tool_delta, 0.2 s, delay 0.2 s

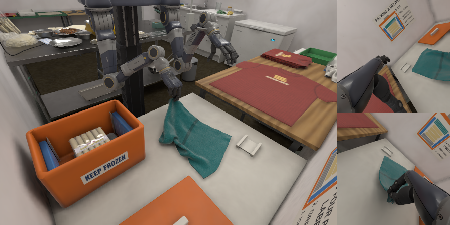R 55 475 719, 5 100 -6, 69 -8 -72, 0, tips 15 41 123, 25 44 124, 7 53 127, -10 43 56, -22 42 51. L 259 314 798, 12 96 -27, -39 29 87, 96, tips 15 32 110, 21 -126 111, 3 -126 112, -13 -126 108, -30 -122 88. Base. Camera 597, 3 62 78, 100 -5 0

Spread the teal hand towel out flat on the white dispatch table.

R508454476498502476500t503527487i494491495m498482490r500500500l501499501 L500500500t500500500i500499500m500500500r500500500l500500499 B500500500
